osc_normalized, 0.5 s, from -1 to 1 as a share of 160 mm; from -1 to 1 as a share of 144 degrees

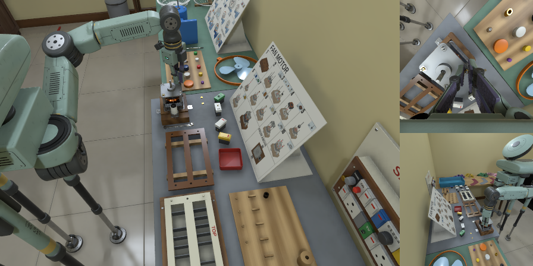R 574 382 130, 0 0 -100, 66 75 0, 7. Base. Camera 571 -477 770, 6 66 -75, 99 -14 -4

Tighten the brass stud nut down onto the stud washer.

[0.038, 0.014, 0.000, 0.000, 0.003, -0.417, 0.91, 0.000, 0.000, 0.000]
